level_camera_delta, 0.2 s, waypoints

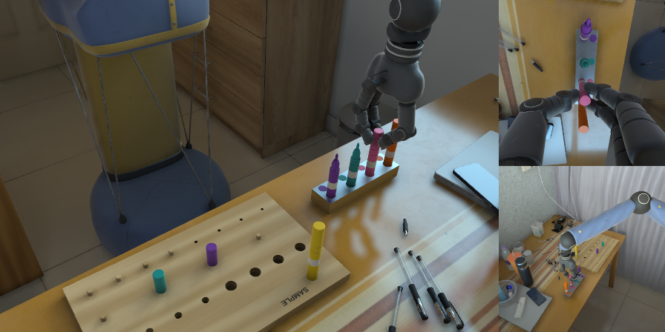R 258 554 762, -3 100 4, -57 -5 82, 4, tips 0 -14 175, 15 12 177, -15 13 177. Base. Camera 686, 0 64 77, 100 0 0

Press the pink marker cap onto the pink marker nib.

R499510500500500500496t500519492i500484494m500484494 B500500500
